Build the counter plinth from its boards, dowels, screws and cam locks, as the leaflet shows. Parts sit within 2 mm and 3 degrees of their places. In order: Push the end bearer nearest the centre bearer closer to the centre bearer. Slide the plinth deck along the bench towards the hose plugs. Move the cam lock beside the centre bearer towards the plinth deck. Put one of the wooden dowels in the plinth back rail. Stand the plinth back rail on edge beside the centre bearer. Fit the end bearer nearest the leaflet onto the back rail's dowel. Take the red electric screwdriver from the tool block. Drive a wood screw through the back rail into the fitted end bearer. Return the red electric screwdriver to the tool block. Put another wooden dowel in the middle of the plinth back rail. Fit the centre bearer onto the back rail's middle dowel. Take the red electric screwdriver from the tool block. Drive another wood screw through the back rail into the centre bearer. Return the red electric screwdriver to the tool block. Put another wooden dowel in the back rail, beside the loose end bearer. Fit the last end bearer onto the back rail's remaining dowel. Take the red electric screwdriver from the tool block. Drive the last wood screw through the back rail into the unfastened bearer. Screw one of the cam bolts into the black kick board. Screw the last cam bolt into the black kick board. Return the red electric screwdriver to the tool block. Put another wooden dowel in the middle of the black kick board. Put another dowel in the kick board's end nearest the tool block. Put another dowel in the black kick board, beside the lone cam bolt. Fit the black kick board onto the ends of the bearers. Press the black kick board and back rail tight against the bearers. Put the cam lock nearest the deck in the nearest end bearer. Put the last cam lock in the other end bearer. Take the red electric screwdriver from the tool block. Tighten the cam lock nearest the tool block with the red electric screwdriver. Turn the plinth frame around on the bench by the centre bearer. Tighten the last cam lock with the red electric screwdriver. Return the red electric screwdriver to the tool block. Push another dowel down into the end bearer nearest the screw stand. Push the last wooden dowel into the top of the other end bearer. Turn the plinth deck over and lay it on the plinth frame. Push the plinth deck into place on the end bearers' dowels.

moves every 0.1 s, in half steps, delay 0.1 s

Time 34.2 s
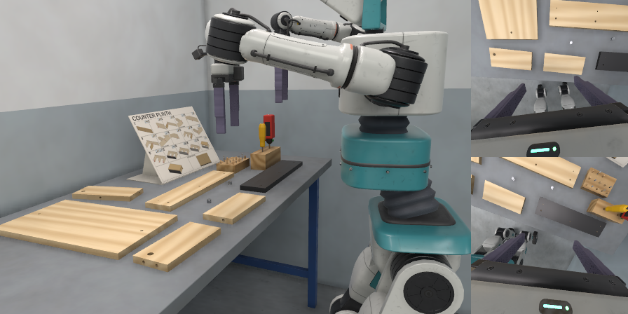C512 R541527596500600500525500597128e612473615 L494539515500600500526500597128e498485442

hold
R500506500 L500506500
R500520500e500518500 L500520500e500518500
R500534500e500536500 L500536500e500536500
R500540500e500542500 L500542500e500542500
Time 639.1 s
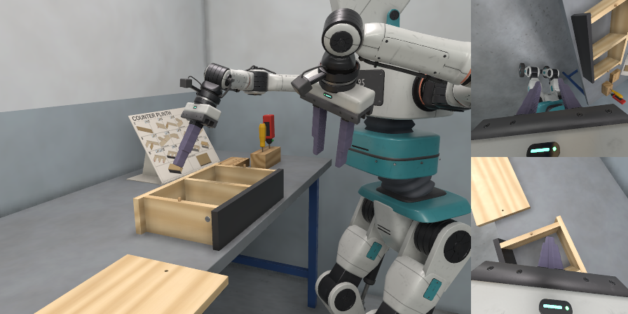C512 R459561506457586473446500584000e517509594 L547546445505586551433466566045e615508407

R495490600 L484510490524478487500
R495490600 L490514490523478486500
R495488598 L493516487524478485500
R495488592 L493518487526476483500
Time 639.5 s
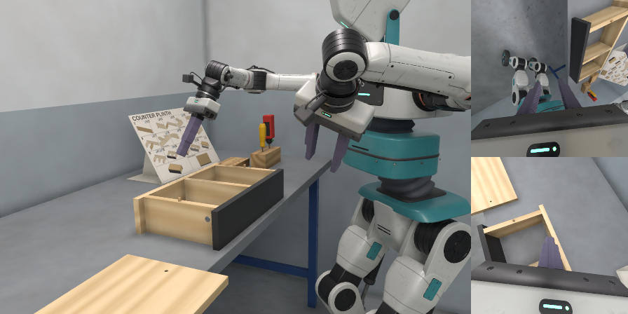C512 R458558528458586473446500584000e519509614 L543547443504574567419463546045e614511407

R495492569 L490520484528474480500
R497496542501500499500 L490524482531470477500
R500500517 L489526477535466473500
R500500503 L487526476538464470500e499524501
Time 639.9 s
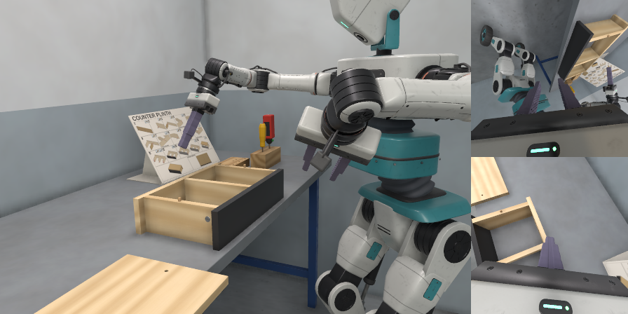C512 R457556544458587473446500584000e523510627 L541553439497555584406470516045e614518407

L486526474537464469500
L486526474537464469500
L486526474538466468500
L485526473538466468500
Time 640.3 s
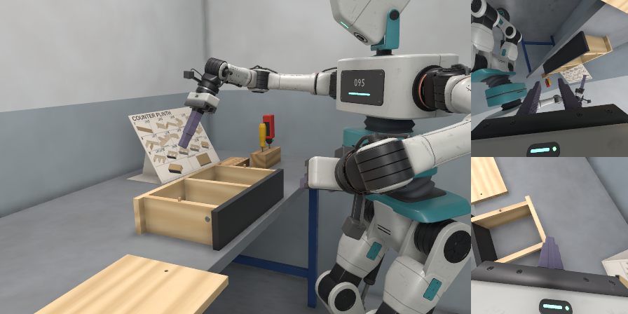C512 R457556544458587473446500584000e523509627 L539557434485534593401490487045e614523407

L483526472538466468500
L483526472538466468500
L483528472537466466500
L483528469537466466500
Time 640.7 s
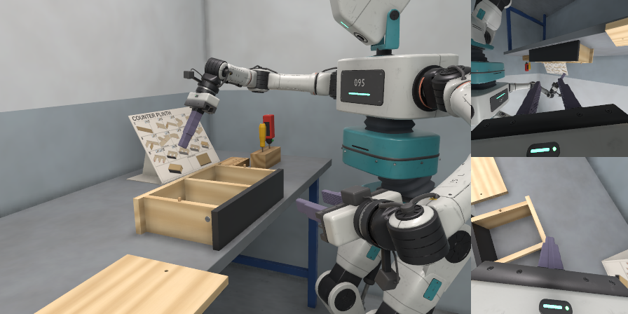C512 R457556544458587473446500584000e523509627 L535563428466511593409522464045e614531409

L485528467540466466500
L483528469540468466500
L483528469538468468500
L483530466538466468500
